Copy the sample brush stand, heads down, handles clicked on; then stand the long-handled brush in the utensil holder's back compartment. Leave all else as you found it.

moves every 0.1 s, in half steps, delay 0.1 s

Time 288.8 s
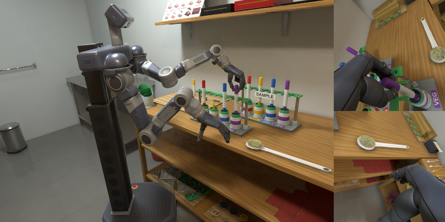C521 R538616462500600500600500492096t515488623i521606624m504606625r487607622l472604602e467619491 L587586542502600497413503550012t515466624i523439625m505440625r490457556l478459551e494561544

L497484503
hold
hold
hold
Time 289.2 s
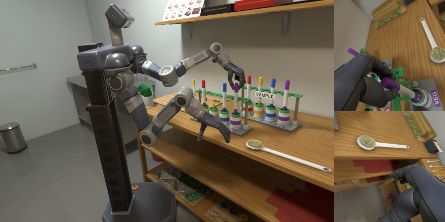C521 R538616462500600500600500492096t515488623i521606624m504606625r487607622l472604602e467619491 L587584543502600498413503550012t515466624i523439625m505440625r490457556l478459551e494560544

L497506503498500501500t503475490i498513495m500511495
L495514504t502479492i499511496m500510496
L497512503497500499500t502482494i499510497m500508497
Lt502484495i499509497
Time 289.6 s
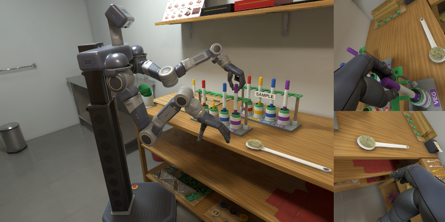C521 R538616462500600500600500492096t515488623i521606624m504606625r487607622l472604602e467619491 L587586543502600497413503550012t515466624i524439625m506439625r490457556l478459551e494561544

Lt502485495i499508497m500507497
Lt501486495
Lt501489497i499506498m500505498
L497496503t500496499i499502499m500502499
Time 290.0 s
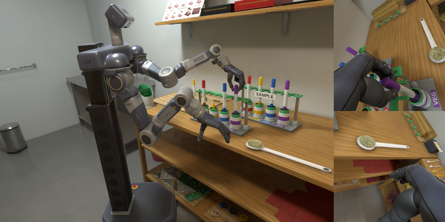C521 R538616462500600500600500492096t515488623i521606624m504606625r487607622l472604602e467619491 L587586543502600496413504550013t515467624i524439625m506439625r490457556l478459551e494561544

Lt500501500i500499500m500499500
Lt500502500i500498500m500498500
Lt500503500i500497500m500497500
L498496501t500504500i500496500m500496500
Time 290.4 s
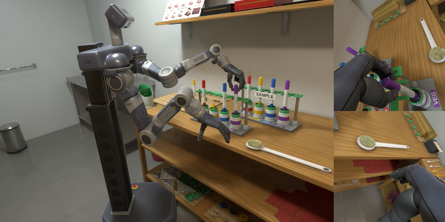C521 R538616462500600500600500492096t515488623i521606624m504606625r487607622l472604602e467619491 L587586543502600496413504550017t515469624i524437625m506437625r490457556l478459551e494561544

L498492501t500509500i500492500m500491500r500500503l500500503
L499474503r500501504l500501503
L496452508t500505500r500502507l501502506
L492440528r500501504e513466506
